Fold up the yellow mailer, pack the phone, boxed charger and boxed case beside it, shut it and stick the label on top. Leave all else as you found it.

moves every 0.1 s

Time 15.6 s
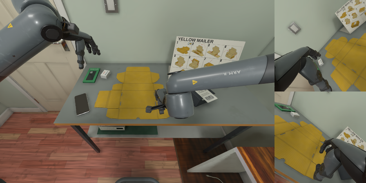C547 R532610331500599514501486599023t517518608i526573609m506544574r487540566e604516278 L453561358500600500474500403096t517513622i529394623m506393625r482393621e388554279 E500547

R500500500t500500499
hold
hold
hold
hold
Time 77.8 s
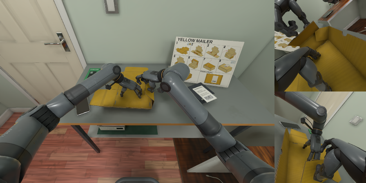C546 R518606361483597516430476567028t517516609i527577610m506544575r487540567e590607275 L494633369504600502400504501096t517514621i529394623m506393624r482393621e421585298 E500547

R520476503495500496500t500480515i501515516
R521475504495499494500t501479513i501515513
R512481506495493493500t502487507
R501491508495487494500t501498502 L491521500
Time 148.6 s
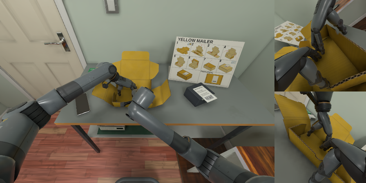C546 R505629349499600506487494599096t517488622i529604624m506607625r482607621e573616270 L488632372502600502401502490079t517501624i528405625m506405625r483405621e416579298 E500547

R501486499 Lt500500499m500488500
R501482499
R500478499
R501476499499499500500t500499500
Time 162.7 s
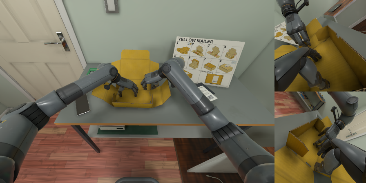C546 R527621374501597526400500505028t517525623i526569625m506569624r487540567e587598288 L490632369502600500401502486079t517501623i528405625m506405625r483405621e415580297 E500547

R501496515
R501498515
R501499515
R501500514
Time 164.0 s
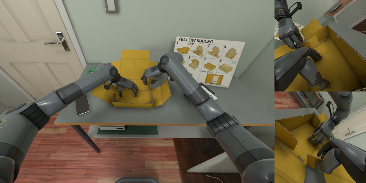C546 R527619383501597526400500505020t517528623i525564625m506564624r487540567e583593294 L490632369502600500401502486079t517501623i528405625m506405624r483405621e415580297 E500547

Rt500503500i499495500m500495500
Rt500503500i499494500m500495500
Rt500504500i499494500m500495500
Rt500504500i499494500m500495500
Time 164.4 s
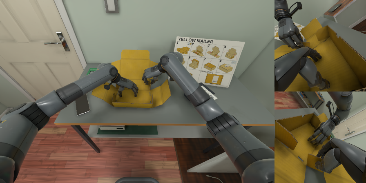C546 R527619383501597526400500505010t517531623i524557625m506558625r487540567e583593294 L490632369502600500401502486079t517501623i528405625m506405624r483405621e415580297 E500547

Rt500504500i499494499m500495500
Rt500504500m500495500
Rt500504500m500496500
Rt500502499m500499499
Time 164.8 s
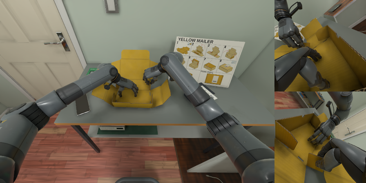C546 R527619383501597526400500505001t517535624i524553625m506552625r487540567e583593294 L490632369502600500401502486079t517501623i528405625m506405624r483405621e415580297 E500547

Rt501507497i500496498m500498498r500500498
R500502501t501513495i499493497m500496497r500500497
R500502498t502514495i499492497m500495497
R500502494500499500500r500500497
R501502492r500500497
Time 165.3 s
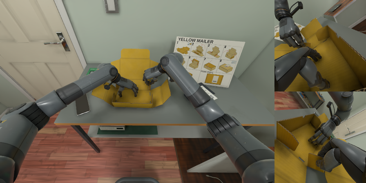C546 R527620381501597526400500504000t517536622i524552624m506551623r487540564e584594293 L490632369502600500401502486079t517501623i528405625m506405624r483405621e415580297 E500547

R501503491
R500504491r500500497
R500505490
R500506489
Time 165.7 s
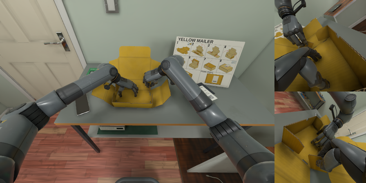C546 R527621377501596526400500504000t517537622i524552625m506550622r487540560e586596290 L490632369502600500401502486079t517501623i528405625m506405624r483405621e415580297 E500547

R500507489i499491496m500497499r500501497
R500508491
R500509491
R499511491
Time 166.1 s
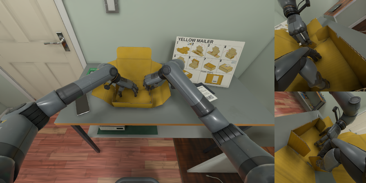C546 R526623372501596527400500504000t517537622i524552624m506550623r487541557e588599286 L490632369502600500401502486079t517501623i528405625m506405624r483405621e415580297 E500547

R499511492r500501499
R500510496
R500508499
hold
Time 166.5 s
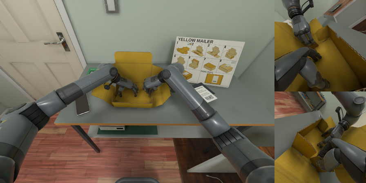C546 R526626370501596527400500504000t517537622i524552624m506550622r486542556e589601284 L490632369502600500401502486079t517501623i528405625m506405624r483405621e415580297 E500547

hold
R501506501
hold
R500507502
Lm500490501
R501507501499500500500
hold
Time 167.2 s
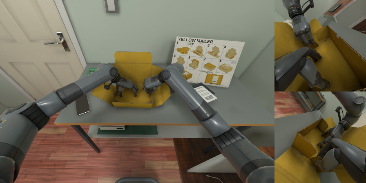C546 R526626370501596527400500504000t517537622i524552624m506550622r486542556e589601284 L490632370502600500401502486079t517501623i528405625m506405624r483405621e415580297 E500547

hold
L501496499498500502500
L500484499498498500500
R501508501 L498476499499492498500m500501500
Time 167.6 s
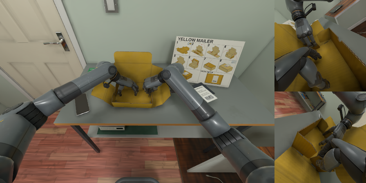C547 R526626369501596527400500504000t517537622i524552624m506550623r486542556e588601283 L490628368503600499401502483084t517501623i528405625m506395625r483405621e413579296 E500547

R501507501 L495476495500486496500m500507500
R500507501 L493481494500483495500m500508500
L494485495499483495500m500506499
R500507501 L495487495499483495500
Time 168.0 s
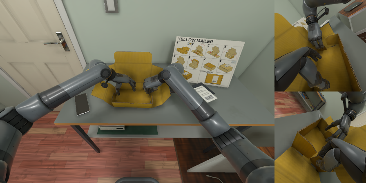C546 R526626369501596527400500504000t517537622i524552624m506550623r486542556e588601283 L487619366510600500409509459080t517501623i528405625m506404625r483405621e405578291 E500547

L495488494500483495500
Ri499490496m500499499r500501500 L495488494500483494500
L495490494499484494500
L494492495499484494500
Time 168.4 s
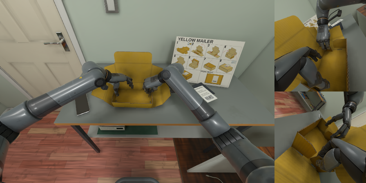C546 R526626369501596527400500504000t517537622i524552624m506550622r486543556e588601283 L485614363518598503423516438079t517501623i528405625m506405624r483405621e398579283 E500547

R501507501 L495493495499483494500
L495495493498483494500e490504484
L493496494498484494500
L492497494498484494500
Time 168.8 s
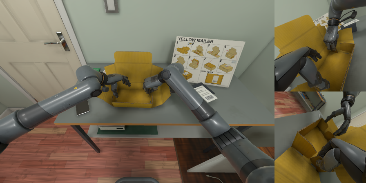C546 R526626369501596527400500504000t517537622i524552624m506550622r486543556e588601283 L483611360525597507443520420079t517501623i528405625m506405624r483405621e394581276 E500547

L493498494498484494500
L493498493498483494500
L493498493498483494500
L493498494498484494500
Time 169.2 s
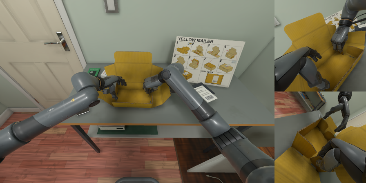C546 R526626369501596527400500504000t517537622i524552624m506550622r486543556e588601283 L480609357532594511467522408079t517501623i528405625m506405624r483405621e393586268 E500547

L493498494498484494500
L493498493498484494500
L493498493498484494500
L494498494498484494500
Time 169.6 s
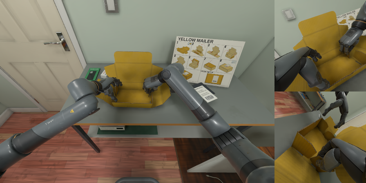C546 R526626369501596527400500504000t517537622i524552624m506550622r486543556e588601283 L476608353537591517493521403079t517501623i528405625m506405624r483405621e394593261 E500547

L494498494498483494500
Rt501512497i499489496m500499501 L493498493498483494500
L494498494498485495500
L496499497498491497500
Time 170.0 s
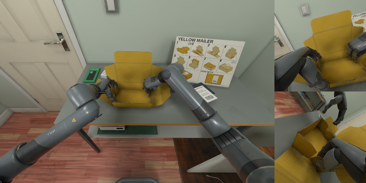C546 R526626369501596527400500504000t517537623i524552625m506550623r486543556e588601284 L474606350540588524518518403079t517501623i528405625m506405624r483405621e397599256 E500547

L499501500499497499500
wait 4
L500501502
hold
L500501502
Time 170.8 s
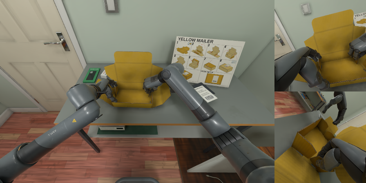C546 R526626369501596527400500504000t517537623i524552625m506550624r486543556e588601283 L474607351540588524519518403079t517501623i528405625m506405624r483405621e398600256 E500547

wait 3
Lt500505500i501494498m500498499
Lt500515498i502484494m500489497r499493498
Lt500525492i503474488m500481493r498483495
Lt500527487i503474486m500473488r497471487
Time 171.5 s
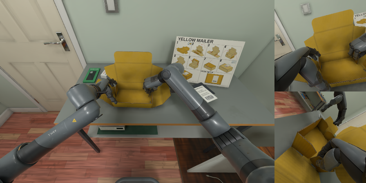C546 R526626369501596527400500504000t517537623i524552625m506550624r486543556e588601283 L474607351540588524519518403096t517515621i530390619m506395622r482398619e398600256 E500547

Lt501520487i502483490m500475486r497472485
Lt500513490i501490492
Lt500509492i501495495m500492494r499491494
Lm500497498
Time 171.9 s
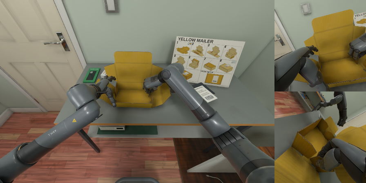C546 R526626369501596527400500504000t517537623i524552625m506550624r486543556e588601283 L474607351540588524519518403096t517536608i532372607m506370608r480371605e398600256 E500547

Lt500501498i500498499
L501503502t500498500i500502502m500502502r500503503
L502512502501499500500t500494505i499508507m500508507r501509507
L503521502503498501500t500489510i499512510m500512510r501513510
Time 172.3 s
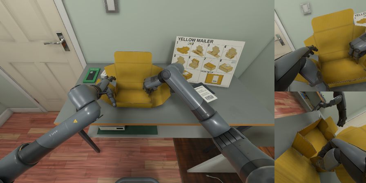C546 R526626369501596527400500504000t517537623i524552625m506550624r486543556e588601283 L474609351540588525520518404096t517534608i531373609m506372610r480373607e399601255 E500547

L504525502503497501500t500488509i499511509m500512509r501511508e506509490
L504524503503497501500t500492505i500501500m500501500r500505503
L503519510t500489505i500505502m500503500r500503502
L502513516499500501500t500501500i500503502m500502502
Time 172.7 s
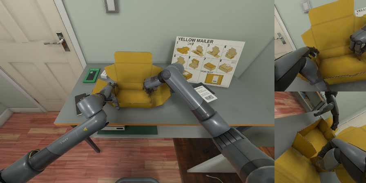C546 R526626369501596527400500504000t517536623i524552625m506550624r486543556e588601284 L475618353537588530523523405096t517522617i531381615m506380616r481383615e402605253 E500547

L500508519496502500500i500502502m500503503
L499507518494503499500t500504498i500502502m500502503
L498509513492503499500m500501500r500503502
L498515507490504499500m500501500
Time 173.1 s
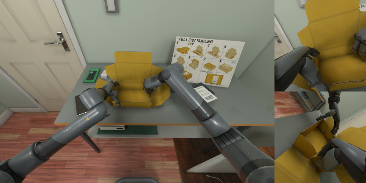C546 R526626370501596527400500504000t517536623i524552625m506550624r486543556e588601284 L475620360539589523520517403096t517524617i530385618m506381617r481384616e403603260 E500547

L499520505489504499500t499497502i500503501m500504502r500504503
L501523503489504499500
R500508502 L502523502
R500509503 L502522502491502499500t500494501i500505503m500514509r501505502
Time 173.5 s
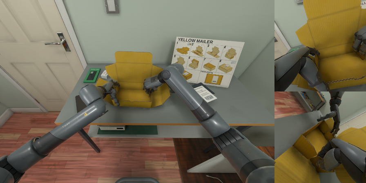C546 R526627370501596527400500504000t516536623i524552625m506550624r486543556e588601285 L475621361540590519516513402096t517522618i530387619m506374613r482388619e402602262 E500547

Lr501505502
R500510503 Lt500494501i500501501m500513507r500497498
Lt500496501r499493496
Lt500499500i500501500m500517508r500498499
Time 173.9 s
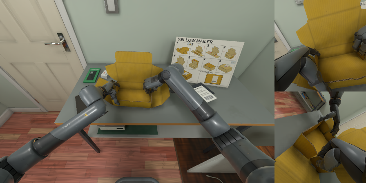C546 R526627370501596527400500504000t516536623i524552625m506550624r486543556e588601285 L475621361540590520516514402096t517516619i530390621m506372613r481388618e402602262 E500547

L502518502t500501500i500501501r501506503
L502516502t500502499m500516509
L502515502t500503499i501496498m500512506r500495497
L502515501
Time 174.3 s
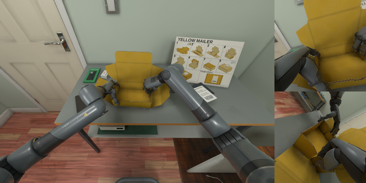C546 R526627370501596527400500504000t516536623i524552625m506550624r486543556e589601284 L475621361540590519516513402096t517517619i529390621m506373615r482392620e402602262 E500547

Lt500503499
L502515502i500498499
Rt503513496i499489495m500499499
hold
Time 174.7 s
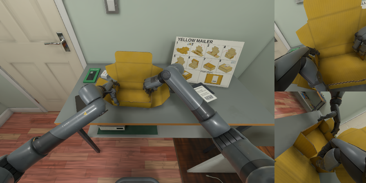C546 R526627370501596527400500504000t517536623i524552625m506550623r486543556e588601284 L475621361540590518516512402096t517520618i530387619m506373614r481384616e402601262 E500547

L502515501492501500500t500499500
L501512500493501507500
L500506499494501513500t500498501i500501500
L499497497494500511500t500497502i500502501m500513506
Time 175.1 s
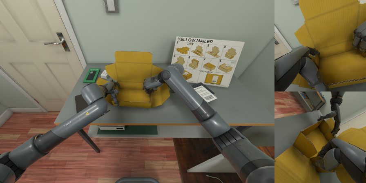C546 R526627369501596527400500504000t517536623i524551624m506550623r486543556e588601284 L474621360530594517515513402096t517519618i530387619m506375616r481384616e402600264 E500547

L499486493495500507500t500496502i500504502m500513506r500503502
R501507502 L497477489496501502500t500498500i500501500m500506502r500501500
L494472487498501498500t500505497i500497498m500501500r500499500
R500507502 L489473487501500494500t500506497m500498499r500498499e485491487
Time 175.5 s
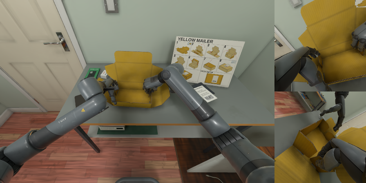C546 R526627369501596526400500504000t518536623i524551624m506550623r486543556e588601283 L472612355526596513515510402096t517517619i530389620m506386620r481385616e399597266 E500547

L491484492m500498499e489493489
L497495498
Li500499500
R502507502 L500501502
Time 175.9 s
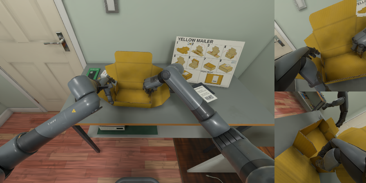C546 R526627369501596526400500504000t518536623i524551624m506550623r486543556e588601283 L470607352530594515515510402096t517521617i530385618m506384619r481384616e397595263 E500547

Rt500513495 L498495501501500499500
L497488500504501497500
L502494502505501494500
R501507502 L510508505506501492500
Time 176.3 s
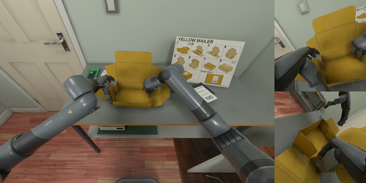C546 R526627369501596526400500504000t517536623i524551624m506550623r486543556e588601283 L470604352535592519515514402096t517521617i530385618m506384619r481384616e396596261 E500547

L510511506504501494500
Rm500500501
hold
L500501501500500500500
Ri499490496m500497497 L500502501
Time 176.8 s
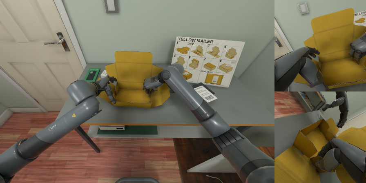C546 R526627369501596526400500504000t517536623i524551624m506550624r486543556e588601283 L473607354539589522515517403096t517521617i530385618m506384619r481384616e398598258 E500547

L501509501501499500500
L502519501503498500500
L503525500503498500500
L504526500503498500500
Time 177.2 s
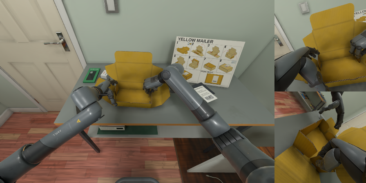C546 R526627369501596526400500504000t517536623i524551624m506549622r486543556e588601283 L474613353539588526517520404096t517521617i530385618m506384619r481384616e399602255 E500547

R501507502 L503521506502498500500
L503514513
L501509518498501500500
L500507519495502500500e499493519
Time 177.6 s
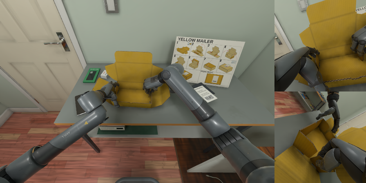C546 R526627369501596526400500504000t517536623i524551624m506549622r486543556e588601283 L475620358539588527518521404096t517521617i530385618m506384619r481384616e403604256 E500547

L498508515492503500500
Ri499489495m500499500 L498513509490504499500
R500507502 L500518505489505499500
R500508502 L501523503489504499500m500505503
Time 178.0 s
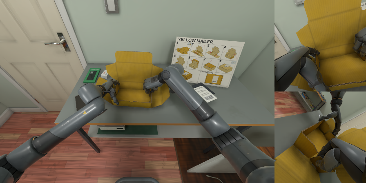C546 R526627370501596527400500504000t517536623i524551624m506549623r486543556e588601284 L474620363540590518513514402096t517521617i530385618m506377615r481384616e401601263 E500547

R501509503499500500500 L503523502490503499500m500508506
R501509503 L503523502m500511507
Lm500514508
Lm500515507
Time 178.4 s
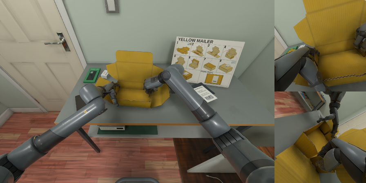C546 R526627369501596527400500505000t517535623i524551624m506549622r486543556e589601283 L474625362540590513513509401096t517522617i530385618m506379618r481384616e402601263 E500547

Lm500514505
L505504499
L505505499m500513504
R501508502 L505506499m500513504
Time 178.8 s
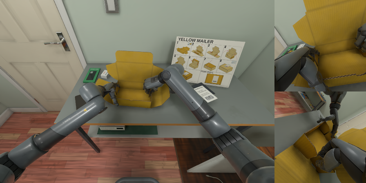C546 R526627369501596527400500505000t517535623i524551624m506549622r486543556e589601283 L474625362541591512513507401096t517522617i530385618m506382620r481384616e402600263 E500547

L505507499m500513503
L505508499r500501500
hold
Lt499501500m500512502
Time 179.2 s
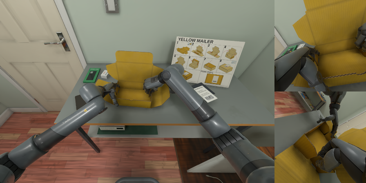C546 R526627369501596527400500505000t517535623i524551624m506549622r486543556e589601283 L473626362540591512513507401096t517522617i530384618m506384620r481385616e402600263 E500547

Li500501500
hold
Lr500499500
L505507499
Rt499513496i499490496 L505508499i500500501
hold
L505509499
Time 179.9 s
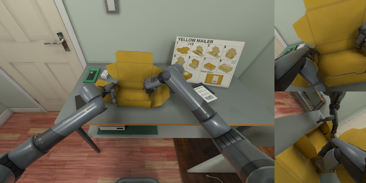C546 R526627369501596527400500505000t517535623i524551624m506549623r486543556e589601283 L473626363540591512513507401096t517523617i530384618m506384619r481384616e402601263 E500547

Lt500499500
R501508503 L505509498m500511503
Li500502500
hold
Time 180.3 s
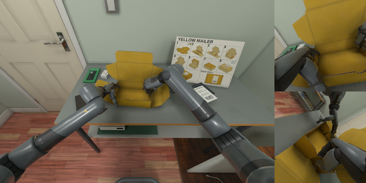C546 R526627369501596527400500505000t517535623i524551624m506549623r486543556e589601283 L473626362540591512513508401096t517522617i530385618m506384619r481384616e402601263 E500547

hold
Rt500511497i499491496m500500501
Rt500505499i500496499m500500501 Lr500501500
Rt500499500i500501500m500500499
Rt500499500m500501499 L505508499497502499500
